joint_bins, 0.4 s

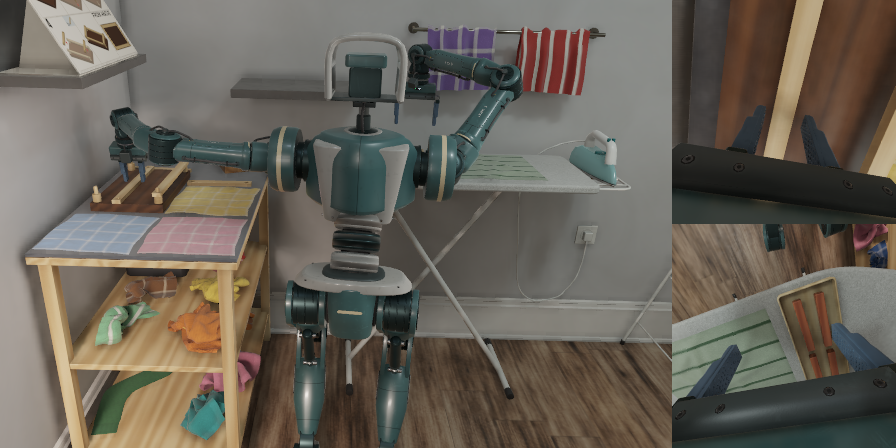R joints 143 35 -111 97 -47 97 -123, 389 -150 251, 0 0 -100, 0 100 0, 110. L joints 70 108 -69 66 -78 84 -36, 235 746 53, 21 3 -98, 10 -100 -1, 44. Torso joints 244. Base. Camera -1487 -74 660, 92 8 -39, 10 -99 3

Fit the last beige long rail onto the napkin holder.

127 129 128 129 127 127 128 255 145 127 113 129 122 127 128 102 130 128 128 128
